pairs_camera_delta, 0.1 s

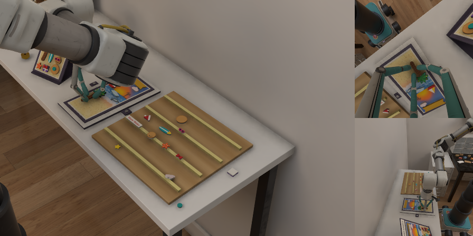R -259 -67 1468, 0 77 64, 43 -58 69, 19, tips 0 -16 199, 14 8 199, -13 8 199. Base. Camera 925, 0 -76 -65

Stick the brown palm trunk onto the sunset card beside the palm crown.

position x=+0 y=-3 z=-2 grip=+1 thumb thumb_x=+0 thumb_y=+0 thumb_z=+0 index index_x=+0 index_y=+0 index_z=+0 middle middle_x=+0 middle_y=+0 middle_z=+0 | base forward=+0 left=+0 turn_left=+0.0
